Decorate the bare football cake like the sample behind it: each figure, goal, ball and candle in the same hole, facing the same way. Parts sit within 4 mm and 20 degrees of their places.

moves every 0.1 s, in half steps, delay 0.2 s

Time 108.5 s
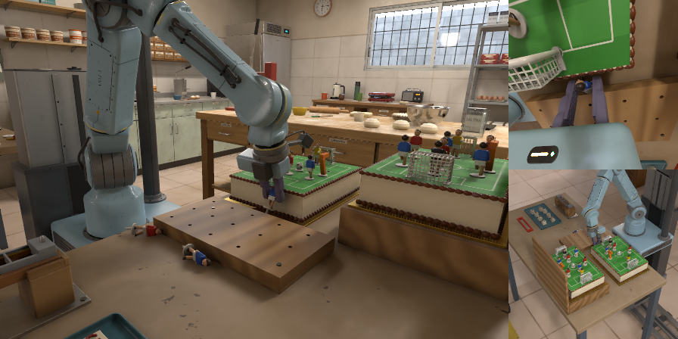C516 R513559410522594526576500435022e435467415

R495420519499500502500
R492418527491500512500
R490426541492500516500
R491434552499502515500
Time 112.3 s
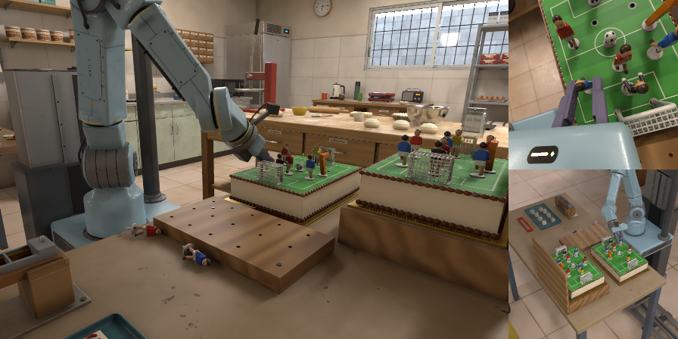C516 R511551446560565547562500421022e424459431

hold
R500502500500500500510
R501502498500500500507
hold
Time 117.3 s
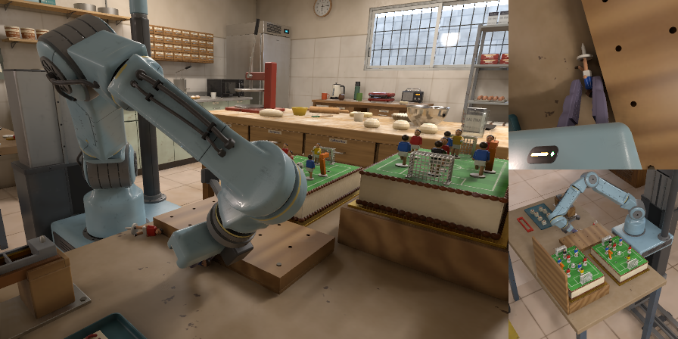C516 R480571370457576548574500567016e438496381

hold
hold
hold
R500494500
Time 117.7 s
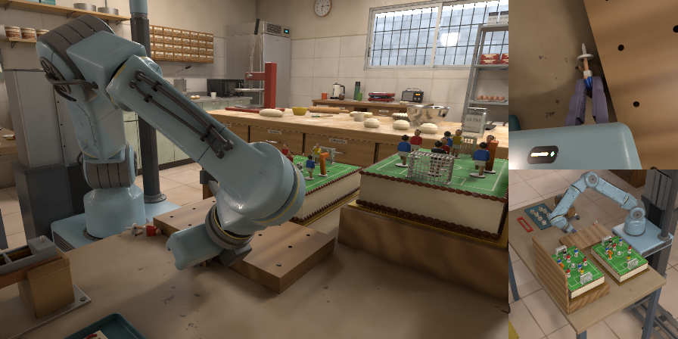C516 R479571369457576548574500567010e438496380

R500486500
R499474502
R503462503499502502500
R506444511496508505500e498474521
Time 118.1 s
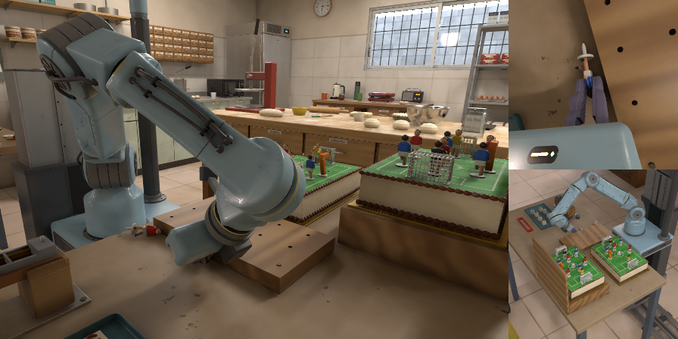C516 R479568369457576548574500567010e438494382

R512426520492514510500e501466530
R516410530488522515500e509458544
R524406539486528520500e517458551
R528410549481534527500e521462551
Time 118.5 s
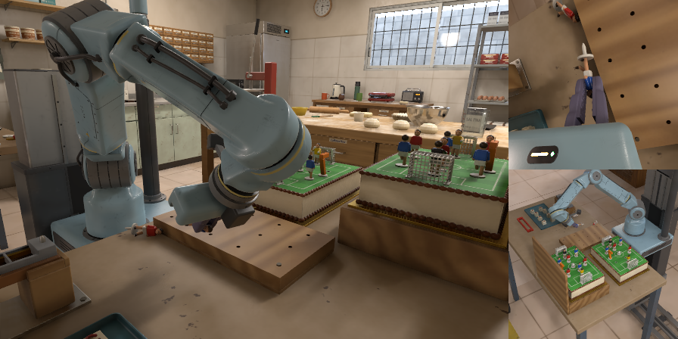C516 R482553373457576548581509558010e438487389

R533418558478540530500
R538432562474544533500
R541444565472546534500
R540458569472548534500
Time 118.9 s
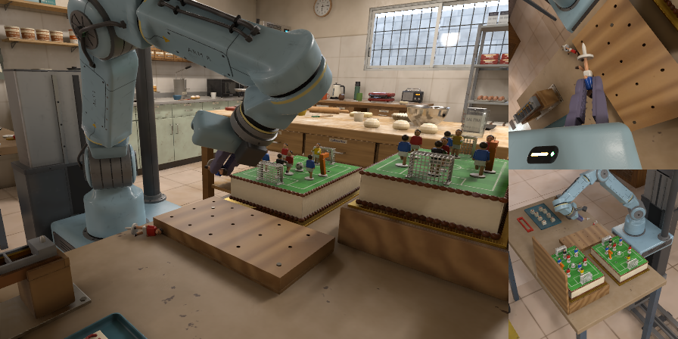C516 R489535385454575548589535530010e443479400

R538466568472548534500
R539474566471548536500
R541480567471546536500
R541486567469546535500
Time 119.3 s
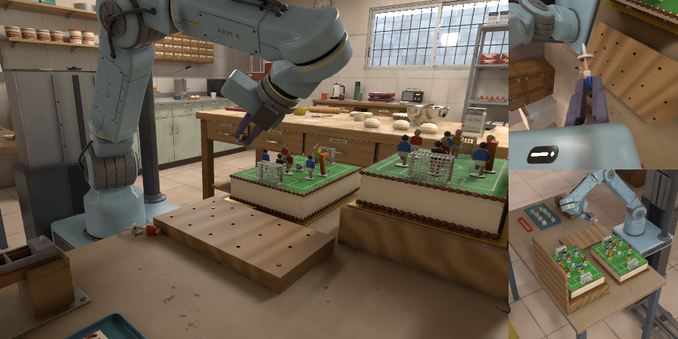C516 R497528398452573549582558493010e448476408

R541492567469546535500
R539496566469546535500
R541500567469546535500
R541502567469544535500
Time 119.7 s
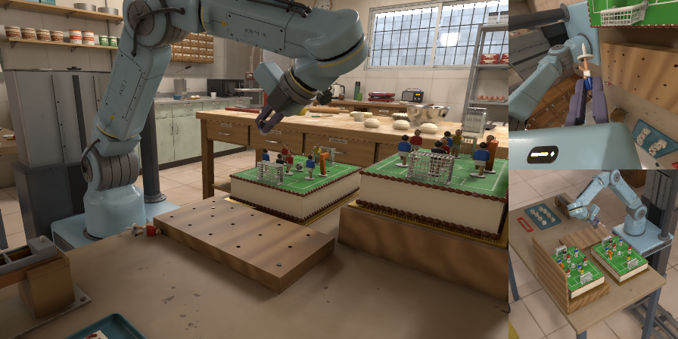C516 R507525414449571549550571450010e458475419

R541506567467544535500
R539510566467544535500
R539510566467544535500
R541514567467544536500
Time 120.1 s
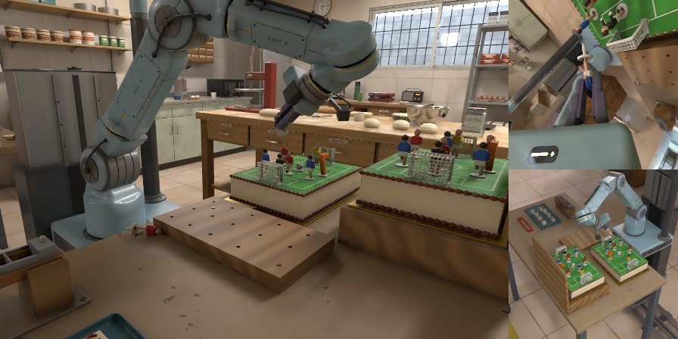C516 R515526429447569550510563423010e466477429

R541516567465544536500
R539518566465542536500
R539522566467542536500e538524540
R539530564467542535500e538526536
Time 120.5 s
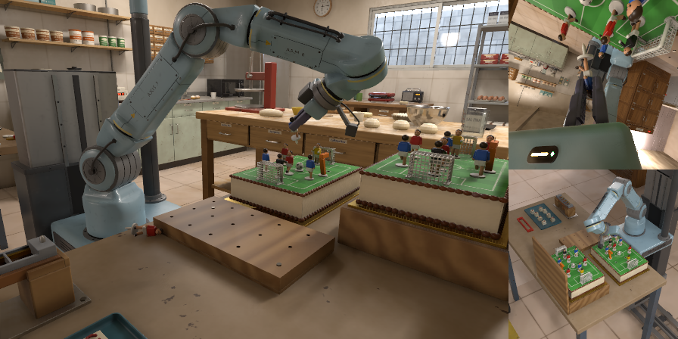C516 R524530444445566550468538413010e476480440

R535536559469538531500e537528544
R528538549473530526500
R521536536479522520500
R512528520489514511500
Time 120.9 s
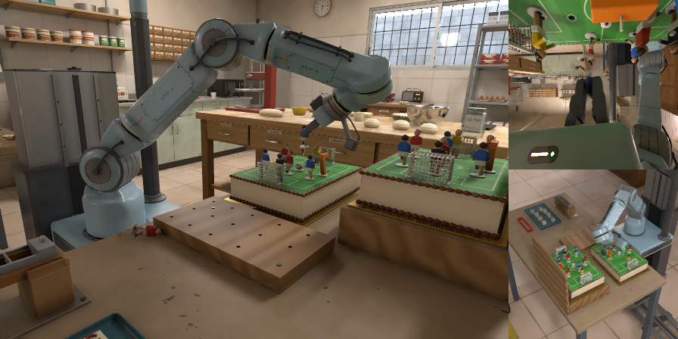C516 R531536456443565551441511420010e482485447

R505520508496506505500
hold
hold
R500500500
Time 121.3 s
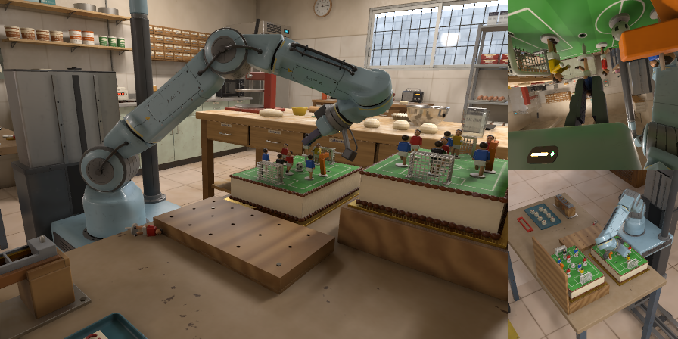C516 R534542459442564551434500425010e486489453

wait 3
R500502500499500497500
R498504499497500497500
R497506501497498497500
R498508499496498494500
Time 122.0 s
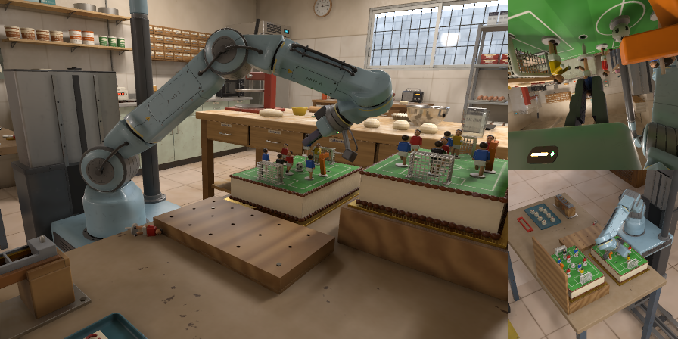C516 R534542459443565550434500425010e486489454

R498508499
R498508499
R501512498
R500512500
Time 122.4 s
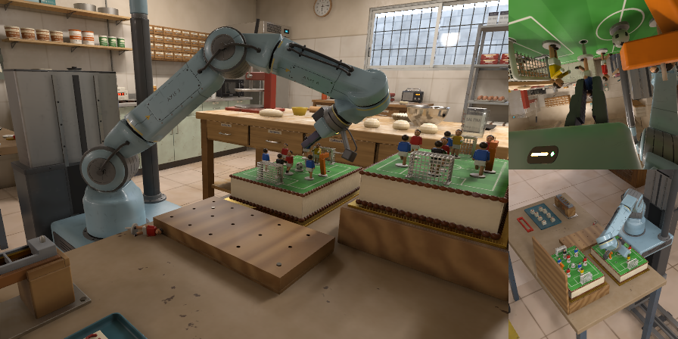C516 R533543459444568548435500424010e486488456

R499512502
R500512500
R500512500
R500510500
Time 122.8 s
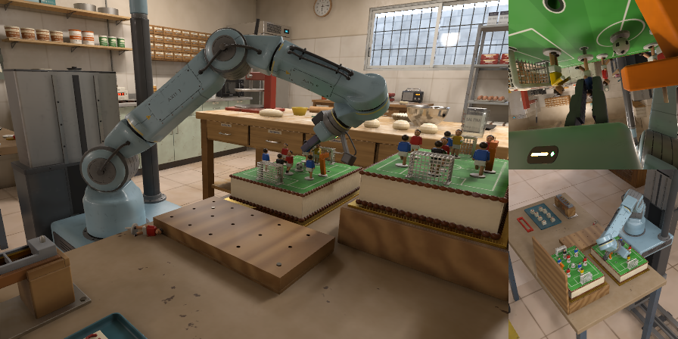C516 R533546459444567549434500425010e486489457

R500510500
R500510500
R500508500
hold
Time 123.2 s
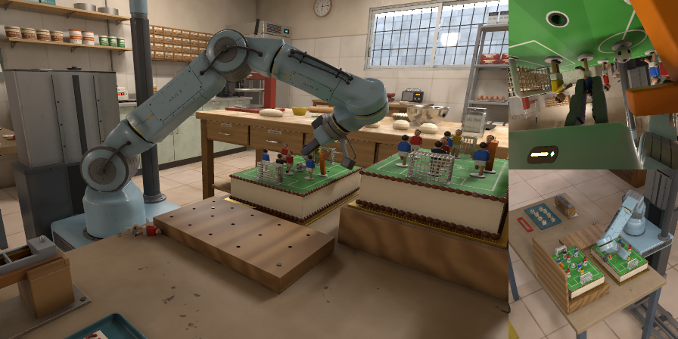C516 R533548459444568549434500424010e487490458

hold
hold
hold
R500502500500500500510
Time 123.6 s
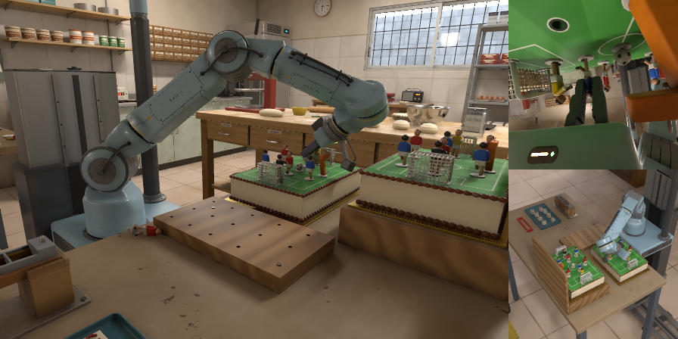C516 R533549459445568549434501424010e487490458

R500502500500500500504
R498502499500500500505
R497498497
R497498497
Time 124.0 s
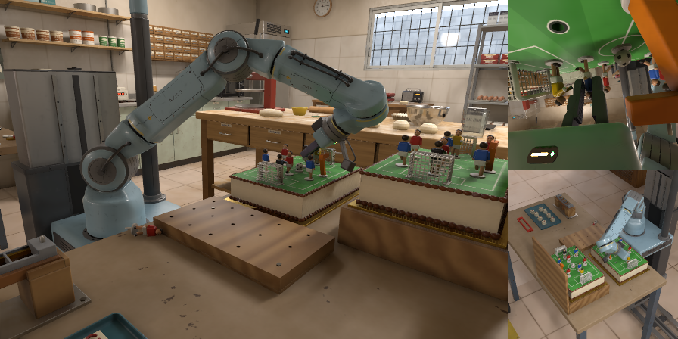C516 R533549459444568549435500424014e487490458

R502496494
R507490492
R514482486
R521476480
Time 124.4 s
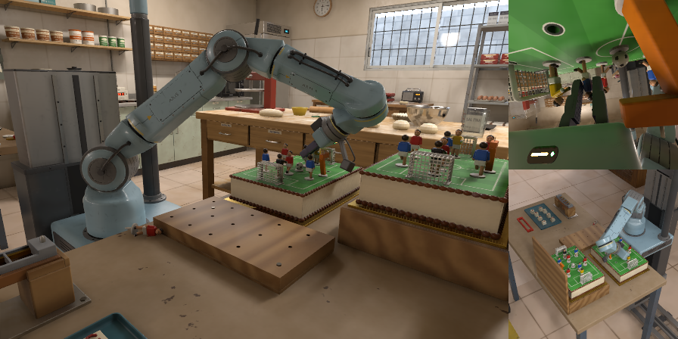C516 R533548458445568549435501424015e487490457

R518470470504494495500
R509466461509488488500
R492468450515478482500
R477472438521468474500
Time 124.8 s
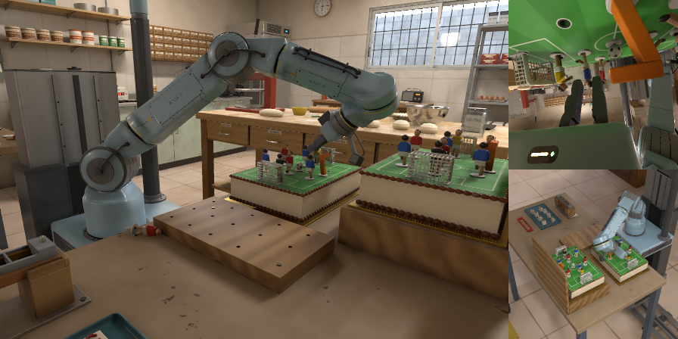C516 R537543453445568548437504422015e487491449

R460478431525460469500
R451482432528456466500
R449488433529454464500
R448492435528454466500
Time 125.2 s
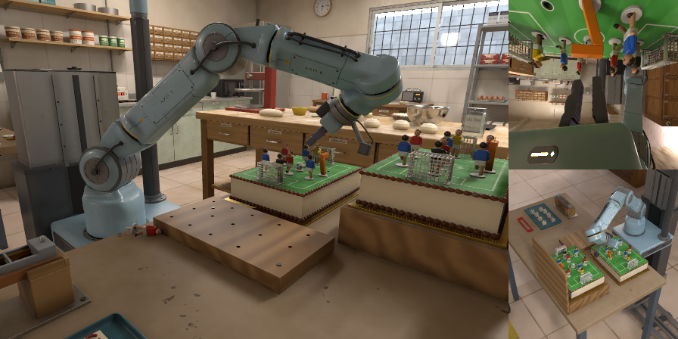C516 R530537439447571546462528412015e479484439

R444494440526450465500
R443494442524450464504
R443494448524450466500
R442496450523450468504
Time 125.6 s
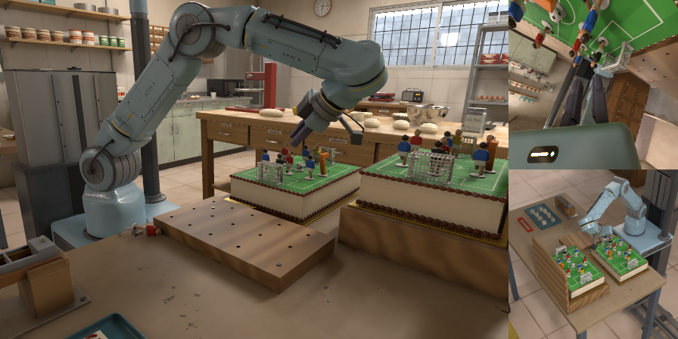C516 R519535425451576543505551414015e468477432

R441498454523448468500
R440498455522448470500
R439498459520446471500
R441498464520446471505
